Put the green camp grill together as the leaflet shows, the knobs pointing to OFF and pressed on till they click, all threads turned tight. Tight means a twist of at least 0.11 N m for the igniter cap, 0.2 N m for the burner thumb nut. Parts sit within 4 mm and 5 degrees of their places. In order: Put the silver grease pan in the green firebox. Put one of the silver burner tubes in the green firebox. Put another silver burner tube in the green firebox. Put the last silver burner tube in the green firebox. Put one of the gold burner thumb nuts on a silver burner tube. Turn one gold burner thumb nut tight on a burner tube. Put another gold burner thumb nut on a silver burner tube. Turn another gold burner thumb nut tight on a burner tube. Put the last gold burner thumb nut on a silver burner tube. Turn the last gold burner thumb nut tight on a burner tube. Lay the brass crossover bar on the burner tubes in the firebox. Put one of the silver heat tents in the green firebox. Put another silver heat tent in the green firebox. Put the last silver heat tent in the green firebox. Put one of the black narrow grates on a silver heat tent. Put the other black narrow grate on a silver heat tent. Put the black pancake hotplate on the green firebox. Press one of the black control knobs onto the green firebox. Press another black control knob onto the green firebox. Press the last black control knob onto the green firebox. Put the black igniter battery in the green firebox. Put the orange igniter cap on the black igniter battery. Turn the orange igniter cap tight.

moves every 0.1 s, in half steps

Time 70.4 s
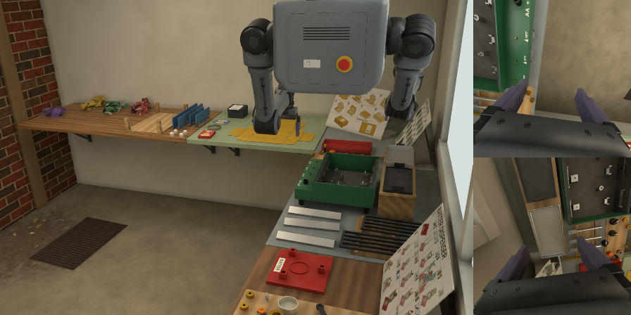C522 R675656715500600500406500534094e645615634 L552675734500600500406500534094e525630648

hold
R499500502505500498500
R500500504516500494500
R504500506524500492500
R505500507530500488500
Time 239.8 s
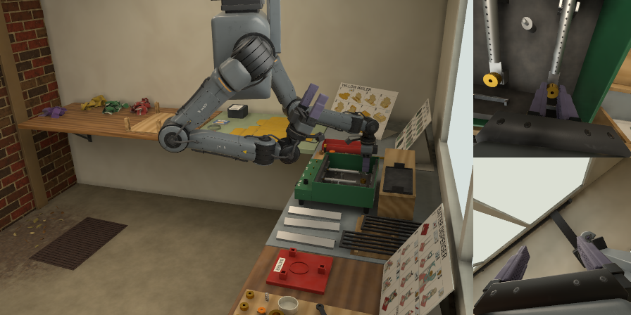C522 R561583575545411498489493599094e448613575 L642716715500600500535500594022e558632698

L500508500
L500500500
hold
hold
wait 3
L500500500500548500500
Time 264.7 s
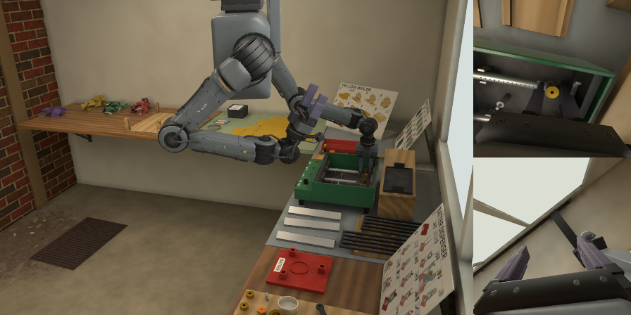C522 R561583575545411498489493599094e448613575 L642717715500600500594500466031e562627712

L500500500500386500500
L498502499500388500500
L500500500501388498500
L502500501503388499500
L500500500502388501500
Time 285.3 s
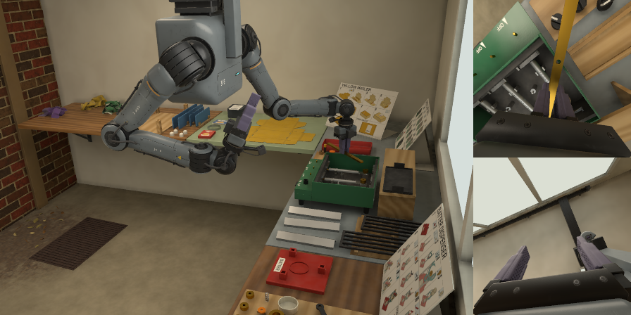C522 R511583553542411486517493598094e402613583 L618698726500600501595500531015e538630698

L465500398497570501500
L467500398500570500500
L468504400500568500500
L473522414497558501500
L479542434497544501500
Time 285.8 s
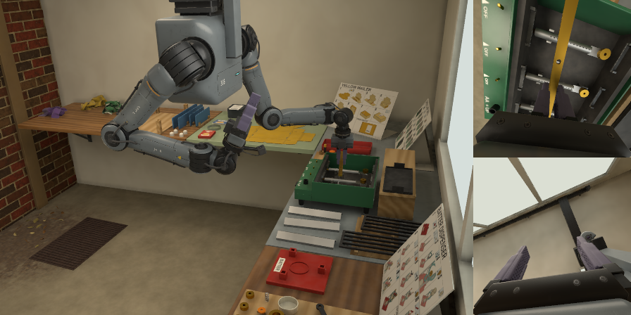C522 R511583553542411486517493598094e402613583 L610701700500600500596500472015e528636686

L489548463499524502500
L496546489500508500500
L502530501
L499516502
hold
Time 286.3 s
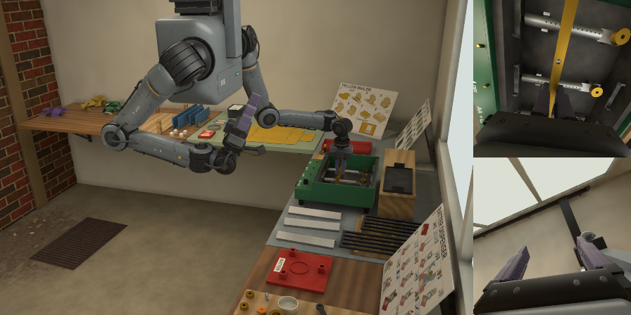C522 R511583553543411486517493598094e402613583 L609710697500600500594500465015e527636692

hold
hold
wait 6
L502504501
L502508501
L502510501
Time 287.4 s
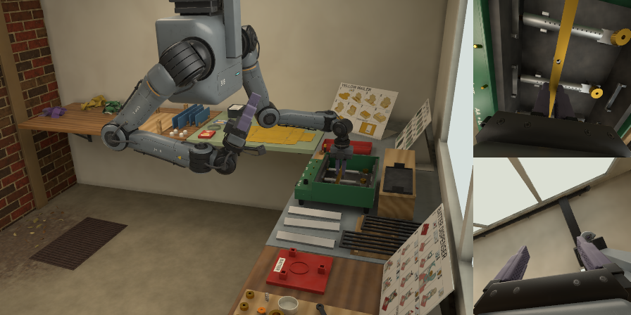C522 R511583553543411486517493598094e402613583 L609711697500600500594500465015e527636693

L500510500
L500510500
L500510500
L500510500
L500508500
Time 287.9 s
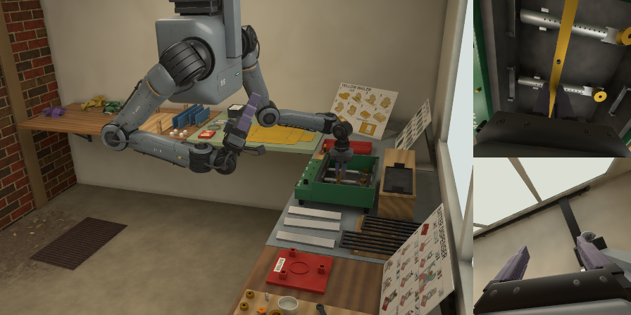C522 R511583553543411486517493598094e402613583 L609714697500600500594500465015e527635694

L500508500
L500510500
L500510500
L500508500
L500504500
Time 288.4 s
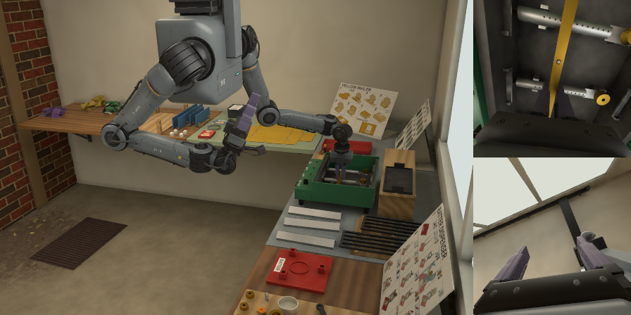C522 R511583553543411486517493598094e402613583 L609717697500600500594500465015e528635695

L500502500
hold
hold
L500502500499500502515
hold
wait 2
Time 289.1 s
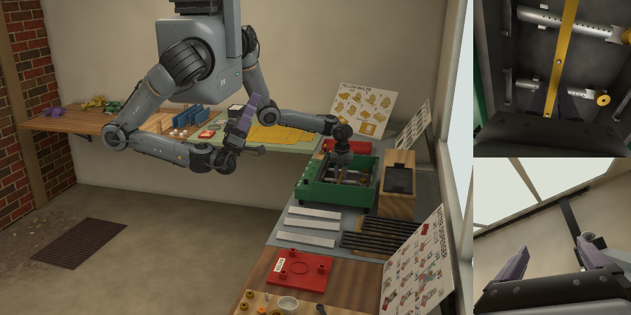C522 R511583553543411486517493598094e402613583 L609717697499600500594501465030e528635695

L500500500
hold
hold
hold
L500474500
L499446497e488510470
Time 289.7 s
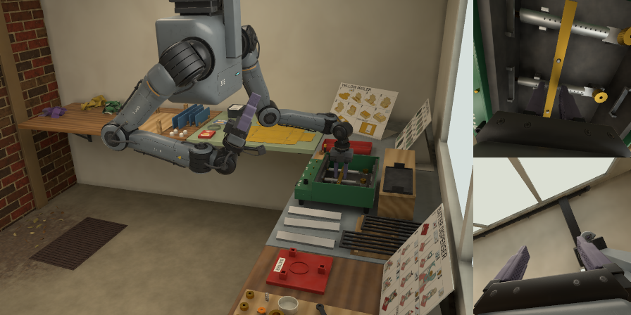C522 R511583553543411486517493598094e402613583 L609713698500600500594500465030e528635694

L495422491e487516445
L488412483500494500539
L475426468500472500500
L460450450500448500500
L444474433501430503500
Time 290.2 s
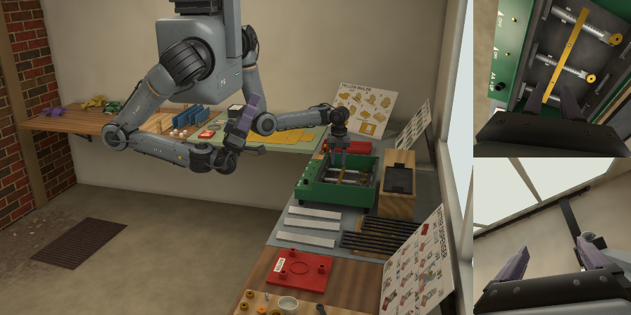C522 R511583553542411486517493598094e402613583 L602694688501600500600499492041e522639674

L437490423501422503500
L434498415500420500500
L434502415500420500500
L434502415499420502500
L436502416499422502500
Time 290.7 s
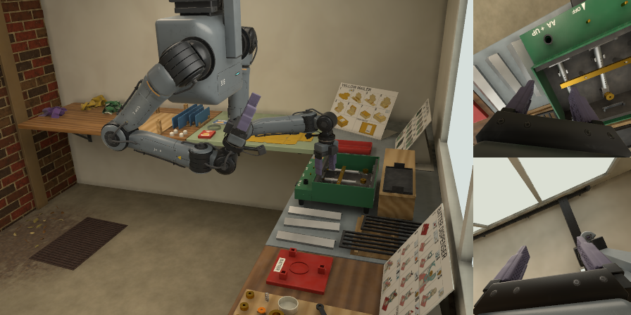C522 R511583553542411486517493598094e402613583 L584694665500600500577500564069e499641668

L441512420500422500500
L447524430498424499500
L457550446498444499500
L470576461500470500500
L485594480500488500500
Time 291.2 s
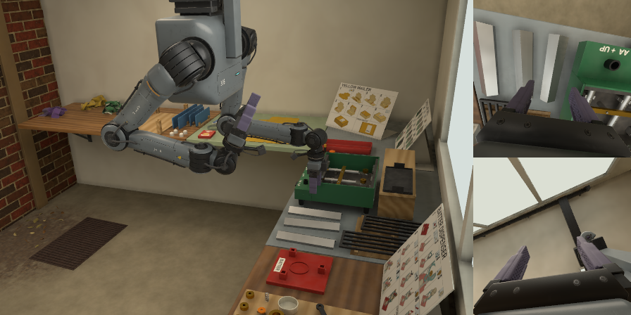C522 R511583553543411486517493598094e402613583 L572707650500600501536499593069e489640680

L496596494
L500578500
L502556501
L502532501
L500514500
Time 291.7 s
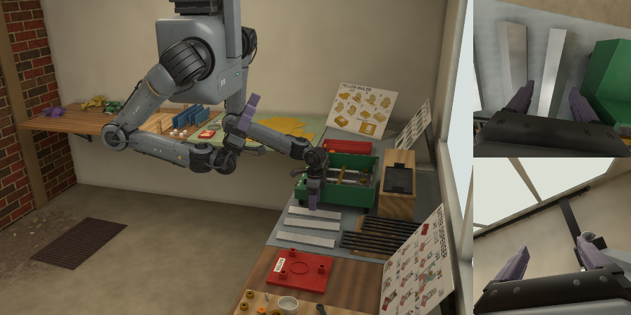C522 R511583553543411486517493598094e402613583 L572724649500600500536500593069e494640685

L500504500
hold
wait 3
L504520502
L506540501499500502500
L504546500
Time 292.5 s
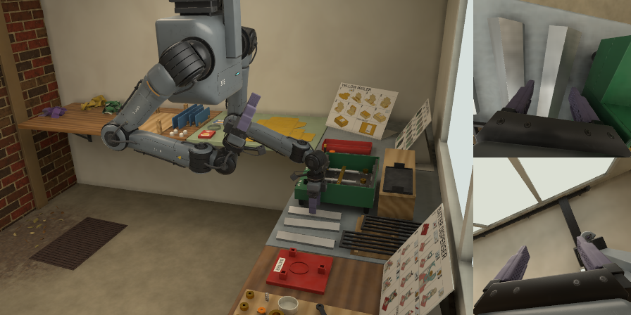C522 R511583553543411486517493598094e402613583 L573729650500600500536500593069e497640684

L502540501
L499524502
hold
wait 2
L500500500500500500477
hold
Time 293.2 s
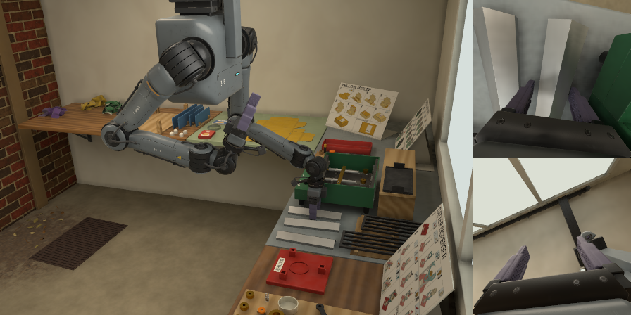C522 R511583553543411486517493598094e402613583 L573734650500600500536500593069e499641684

hold
hold
hold
hold
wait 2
L501474498
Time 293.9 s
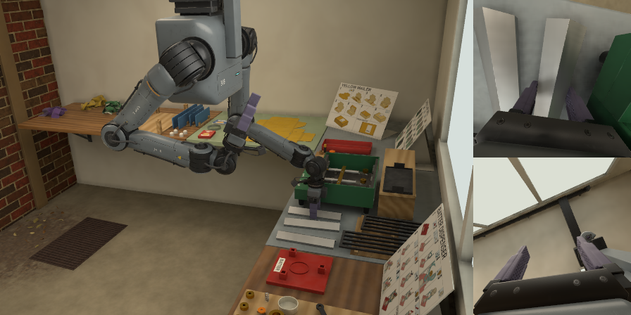C522 R511583553543411486517493598094e402613583 L573734650500600500536500593055e499641684

L501446498
L500422500
L500404500
L500396500
L503398504
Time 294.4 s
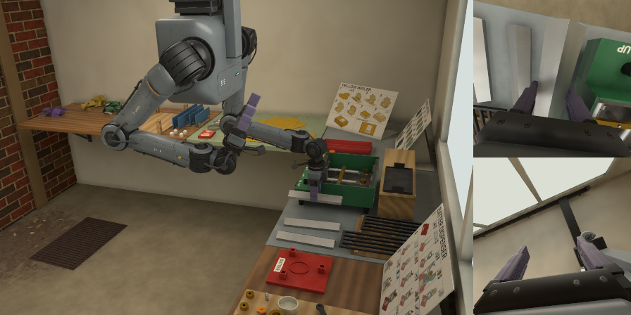C522 R511583553543411486516493598094e402613583 L573712649500600499536501593055e491640681

L515408520
L532422540
L547454563
L557484579
L563496586
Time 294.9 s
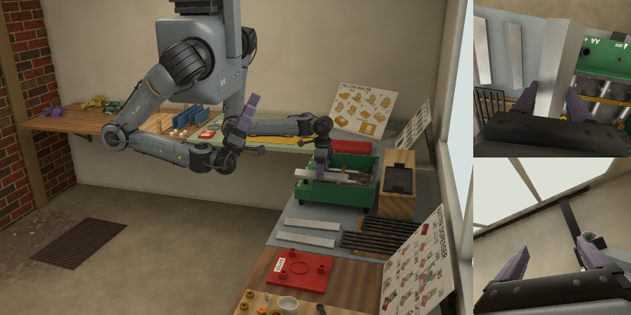C522 R511583553543411486516493598094e402613583 L582695663499600499536501593055e494641671

L566498585501498498500
L565498587
L565496587
L563496586
L563498586
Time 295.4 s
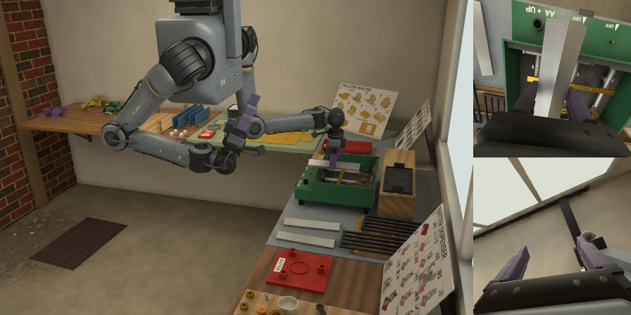C522 R511583553543411486516493598094e402613583 L600695687500600499535501594055e512641673

L563498586
L565496587503498499500
L563496586
L561498585
L561506581
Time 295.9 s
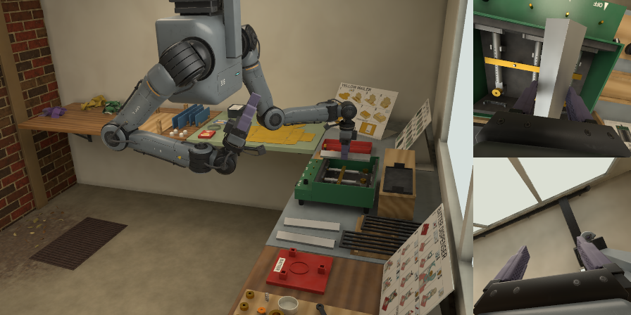C522 R511583553543411486516493598094e402613583 L618695711500600500534500594055e532635685

L554518573
L532532544
L512540517
L502532501
L501514498
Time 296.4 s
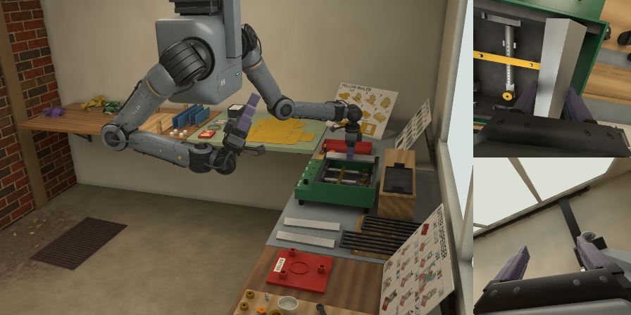C522 R511583553543411486516493598094e402613583 L625703721500600500534500594055e542629695

L500504500
hold
hold
hold
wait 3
L500500500
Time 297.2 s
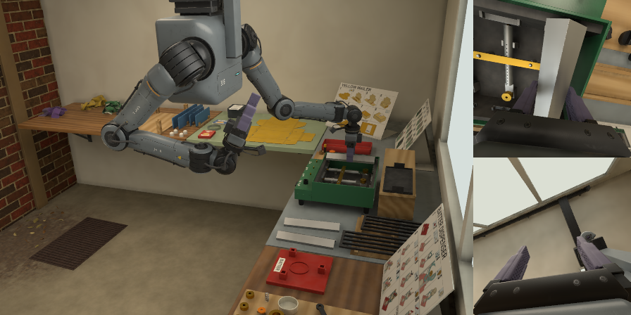C522 R511583553543411486517493598094e402613583 L625703721500600500534500594055e542629695

L503504499
L503508499
L502508501
L500508500
L500510500
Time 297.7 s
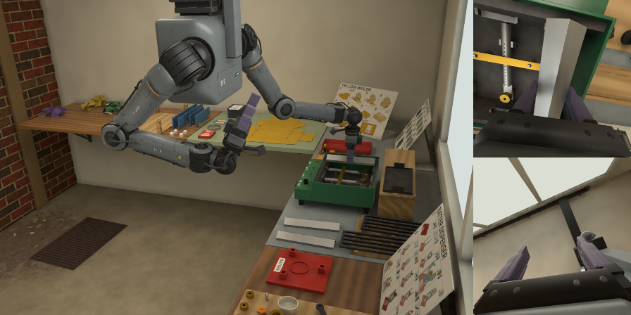C522 R511583553543411486517493598094e402613583 L626706721500600500534500594055e543628695

L500510500
L500508500
L500508500
L500508500
L500508500
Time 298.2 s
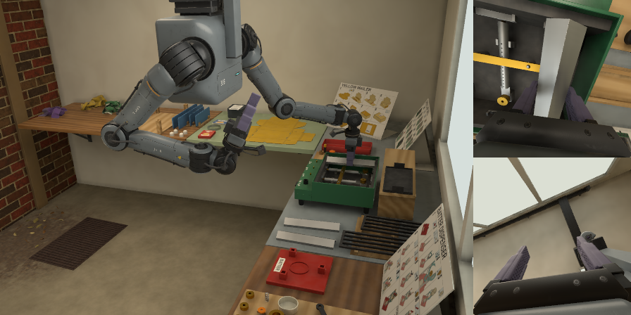C522 R511583553543411486517493598094e402613583 L626708721500600500534500594055e543628696

L500508500
L500506500
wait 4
L500500500
hold
hold
hold
L502502501
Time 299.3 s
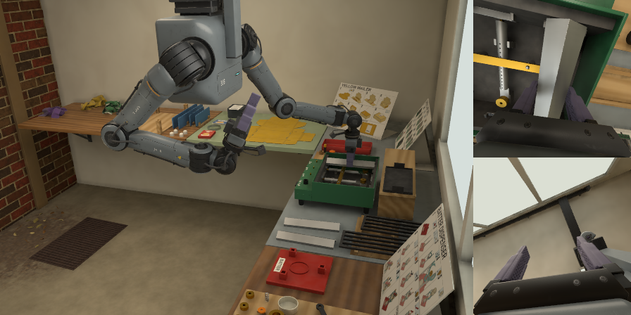C522 R511583553543411486517493598094e402613583 L626710721500600500534500594055e544628696

L502506501498500499500
L500508500
L500508500
L500508500
L502508501
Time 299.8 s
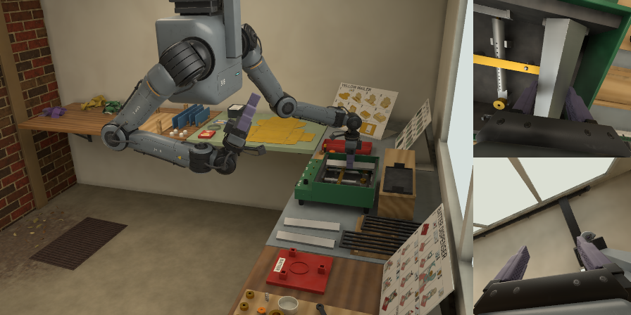C522 R511583553543411486517493598094e402613583 L626712721500600500534500594055e545627696

L500508500
hold
hold
L500502500500500500511
hold
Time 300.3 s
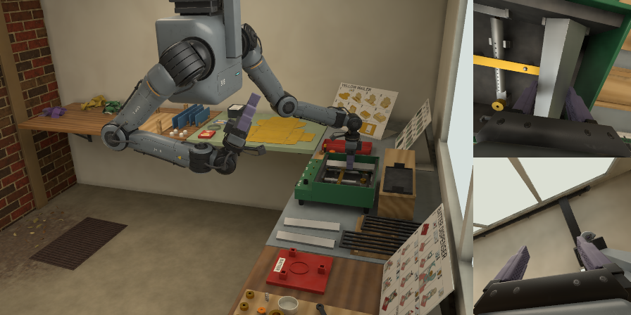C522 R511583553543411486517493598094e402613583 L626713721500600500534500594055e546626697

hold
hold
hold
hold
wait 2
L500474500
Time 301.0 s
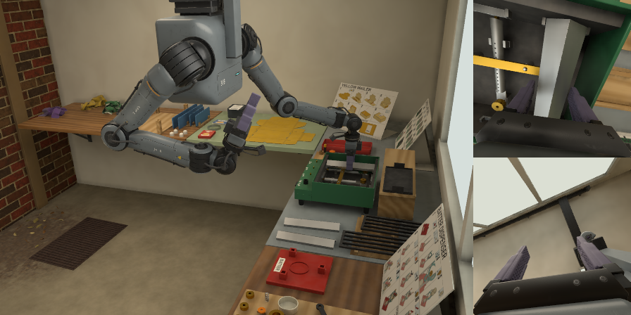C522 R511583553543411486517493598094e402613583 L626712721500600500534500594066e545626697

L499448497500500500504
L491430482
L475426464
L458450440
L447480421500498500500
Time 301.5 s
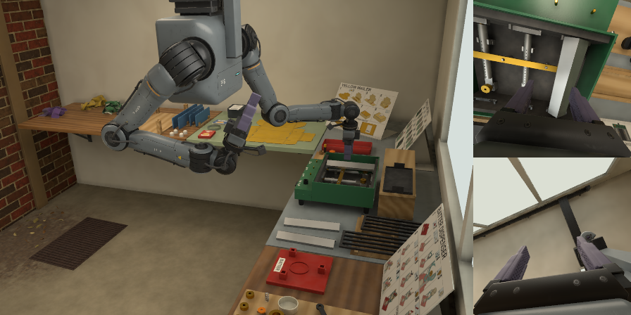C522 R511583553542411486517492598094e402613583 L619696711501600500534500594070e535634688

L442500410
L442506410499498502500
L442506410
L442504410
L442506410500498500500
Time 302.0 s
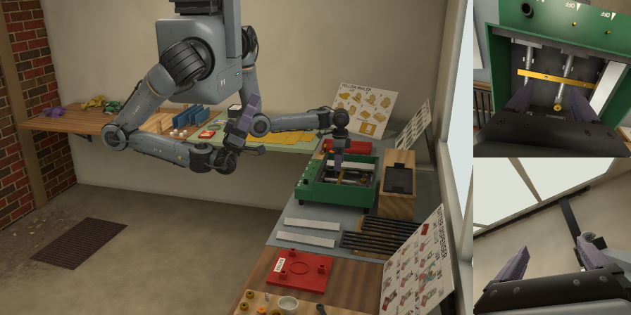C522 R511583553542411486517493598094e402613583 L603697686500600500532500595070e516640675

L442506412
L444506413
L445504411499498502500
L443504410
L442506412
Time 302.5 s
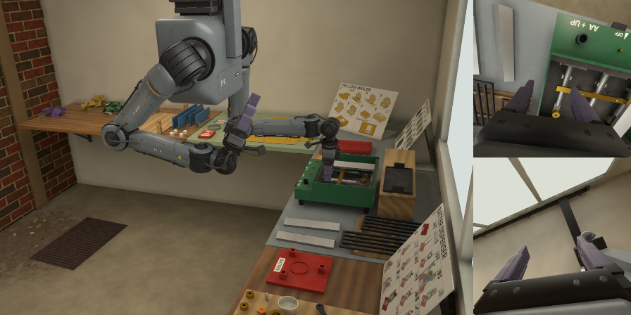C522 R511583553542411486517493598094e402613583 L587698661500600500531500595070e499641673

L442506412498498499500
L442504412
L442506412
L444510413499498502500
L450530420
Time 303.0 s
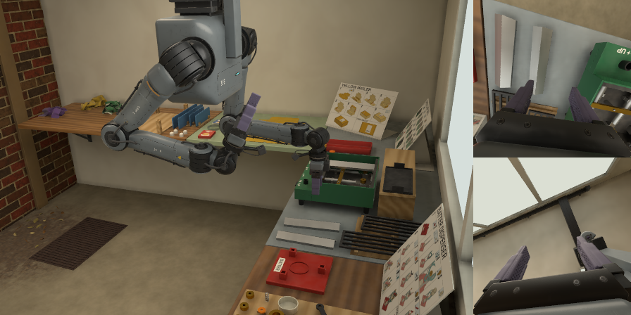C522 R511583553543411486517493598094e402613583 L571701637500600500529500596070e492640679

L458554431
L471576455500500500500
L486588478
L496576494e524502505
L501554498
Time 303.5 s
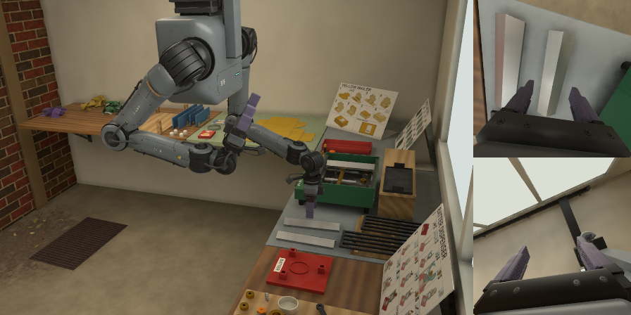C522 R511583553543411486517493598094e402613583 L566721628500600500529500596070e498641683

L502530501
L500514500
L500506500
hold
hold
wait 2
